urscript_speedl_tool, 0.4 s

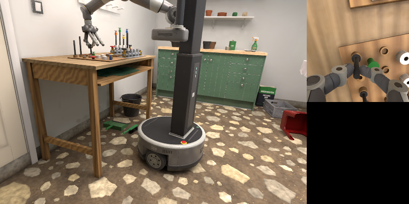R -536 68 1642, 7 100 -4, 85 -8 -53, 8, tips 0 -19 173, 30 119 162, 0 12 173, -30 119 162. Base. Camera 999, 1 32 95, 100 -5 0

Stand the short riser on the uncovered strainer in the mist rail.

speedl(in_tool([0.000, 0.000, 0.000, 0.00, 0.00, 0.00]), a=5)
rq_move(210)
set_thumb([0.000, -0.015, 0.007])
set_index([0.000, 0.008, -0.005])
set_middle([0.000, 0.027, 0.014])
set_ring([0.000, 0.007, -0.007])
set_base([0.000, 0.000, 0.000])
